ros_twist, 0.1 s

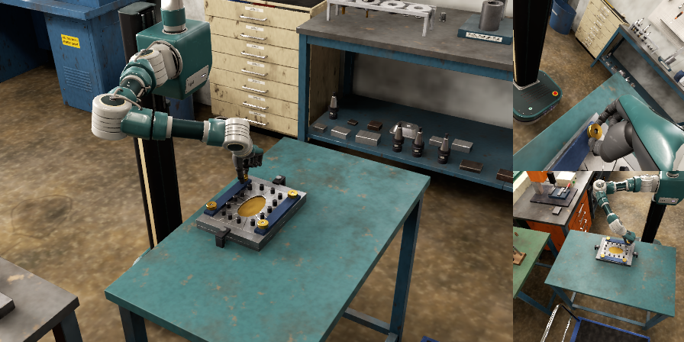R 418 -228 58, -1 -1 -100, -22 97 -1, 10, tips 14 29 124, 15 65 125, 7 44 63, -10 43 55, -22 42 50. Base. Camera 1163 -1477 993, -41 74 -53, 88 48 -3

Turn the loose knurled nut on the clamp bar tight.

twist: {linear: {x: -0.006, y: 0.004, z: -0.002}, angular: {x: -0.03, y: 0.07, z: -1.93}}
gripper: {position: 0.000}
thumb: {thumb_x: 0.000, thumb_y: 0.000, thumb_z: 0.000}
index: {index_x: 0.000, index_y: 0.000, index_z: 0.000}
middle: {middle_x: 0.000, middle_y: 0.000, middle_z: 0.000}
ring: {ring_x: 0.000, ring_y: 0.000, ring_z: 0.000}
little: {little_x: 0.000, little_y: 0.000, little_z: 0.000}
cmd_vel: {linear: {x: 0.000, y: 0.000}, angular: {z: 0.00}}
